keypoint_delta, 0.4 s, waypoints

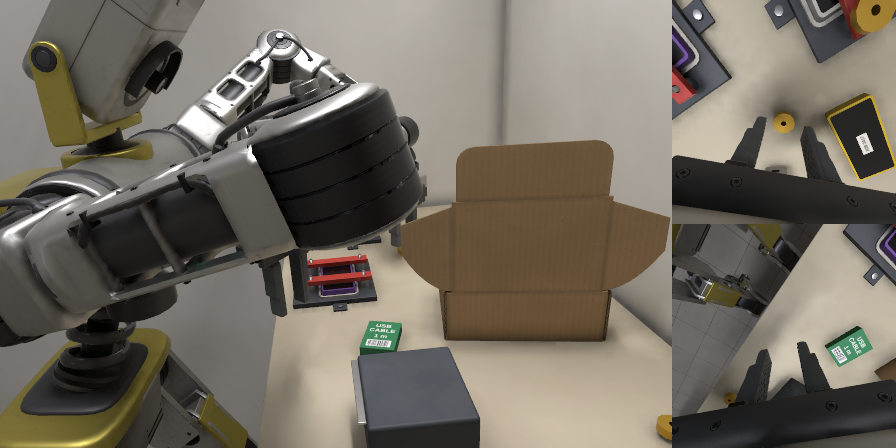R -89 311 560, 0 100 0, 62 0 78, 32. L 105 381 912, 0 100 0, 68 0 74, 42. Base. Camera 423, -3 35 94, 100 9 0

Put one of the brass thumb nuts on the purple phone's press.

R500500500 L500524500501500499501500499
